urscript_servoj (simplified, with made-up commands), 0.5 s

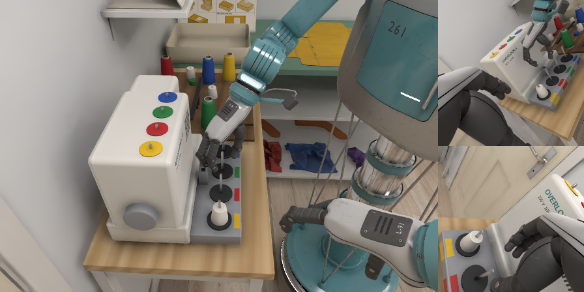R joints 40 16 -49 98 15 -80 39, 512 -61 160, 1 -1 -100, 98 21 1, 45, tips 15 17 125, 22 76 125, 4 77 125. L joints 46 50 -36 89 98 -67 -37, 496 237 254, -4 -27 -96, -52 83 -21, 96, tips 15 12 123, 21 -106 124, 4 -106 125. Torso joints 408. Base. Camera 722 368 624, -31 -68 -66, -91 42 0
right: servoj([0.7032, 0.2756, -0.8531, 1.7067, 0.2561, -1.4037, 0.6793])
right: rq_move(137)
right: set_thumb([0.015, 0.017, 0.125])
right: set_index([0.022, 0.076, 0.125])
right: set_middle([0.004, 0.077, 0.125])
left: servoj([0.8048, 0.8811, -0.6299, 1.5608, 1.7108, -1.1760, -0.6448])
left: rq_move(0)
left: set_thumb([0.015, 0.012, 0.123])
left: set_index([0.021, -0.106, 0.124])
left: set_middle([0.004, -0.106, 0.125])
set_torso([0.408])
set_base([0.000, 0.000, 0.0000])

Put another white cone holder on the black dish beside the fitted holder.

right: servoj([0.5147, 0.5856, -0.6861, 2.0451, 0.3379, -1.4793, 0.7368])
right: set_index([0.021, 0.076, 0.125])
right: set_middle([0.005, 0.076, 0.125])
left: servoj([0.8056, 0.8810, -0.6304, 1.5608, 1.7097, -1.1765, -0.6442])
